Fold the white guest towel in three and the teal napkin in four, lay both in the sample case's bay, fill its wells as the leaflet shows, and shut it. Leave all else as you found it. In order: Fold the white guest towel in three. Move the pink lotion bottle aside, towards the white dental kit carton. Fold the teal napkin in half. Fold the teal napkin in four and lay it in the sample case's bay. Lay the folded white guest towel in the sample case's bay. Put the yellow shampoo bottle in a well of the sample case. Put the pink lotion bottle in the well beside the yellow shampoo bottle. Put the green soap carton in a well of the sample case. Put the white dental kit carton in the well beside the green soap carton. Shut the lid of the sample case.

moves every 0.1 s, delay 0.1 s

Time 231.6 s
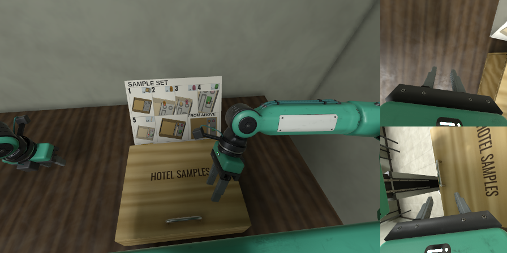C549 R521622299470583453492547588056e627575319 L388633324497597526599500511036e340561235 E494549

R536487516
R525490511
R513495505
hold
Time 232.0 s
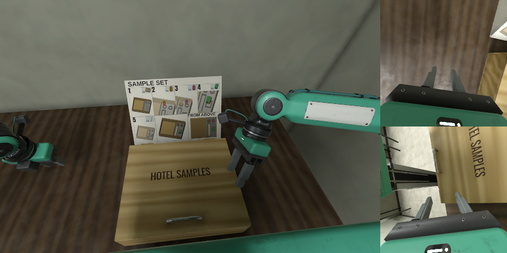C549 R534616306470583453492547588060e640569307 L388633324497597526599500511036e340561236 E494549

hold
hold
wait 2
R500500500
hold
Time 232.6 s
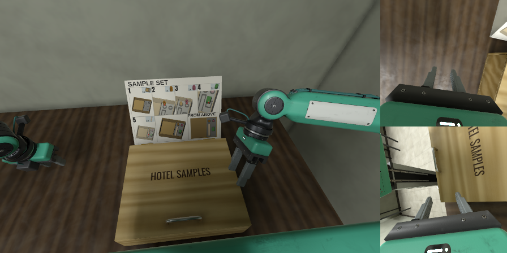C549 R535616306470583453492547588060e640568307 L388633324497597526599500511036e340561235 E494549

hold
hold
hold
hold
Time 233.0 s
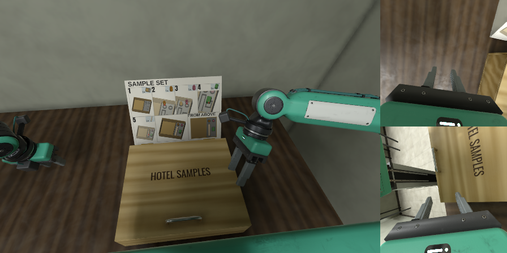C549 R535616306470583453492547588060e640569307 L388633324497597526599500511036e340561235 E494549

hold
hold
hold
hold
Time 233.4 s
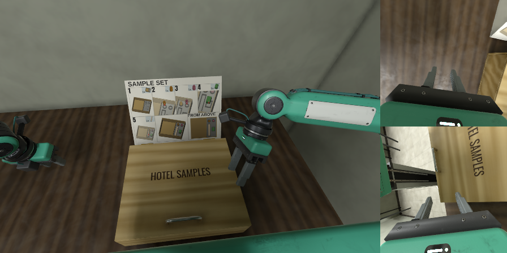C549 R535616306470583453492547588060e640569307 L388633324497597526599500511036e340561235 E494549

hold
hold
hold
hold
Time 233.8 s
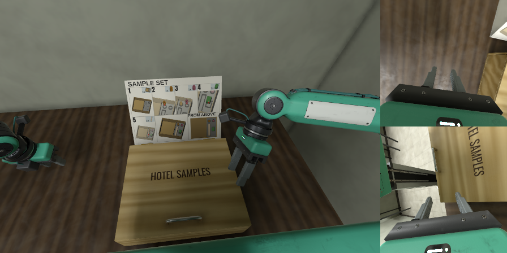C549 R535616306470583453492547588060e640569307 L388633324497597526599500511036e340561235 E494549

done
